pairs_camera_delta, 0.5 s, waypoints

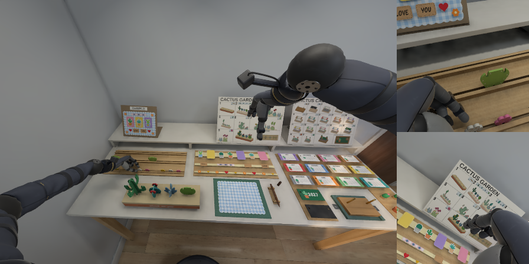R 184 -26 427, 0 75 66, 8 -66 75, 96, tips 15 -12 123, 21 106 124, 4 106 125, -13 107 122, -28 104 102. L -373 218 797, 53 65 54, 0 64 -77, 6, tips 15 -32 124, 16 -62 125, 6 -44 74, -10 -40 66, -21 -39 60. Base. Head 5 41. Camera 729, 0 -75 -66

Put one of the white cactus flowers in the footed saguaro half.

R: position x=+0 y=+0 z=+0 | L: position x=-1 y=+10 z=+9 rotation rx=-0.1 ry=+0.3 rz=-0.4 grip=-1 thumb thumb_x=+0 thumb_y=+0 thumb_z=+0 index index_x=+0 index_y=+1 index_z=+0 middle middle_x=+0 middle_y=+0 middle_z=+0 ring ring_x=+0 ring_y=+0 ring_z=+0 little little_x=+0 little_y=+0 little_z=+0 | base forward=+0 left=+0 turn_left=+0.0 | head pan=+0.1 tilt=+0.1
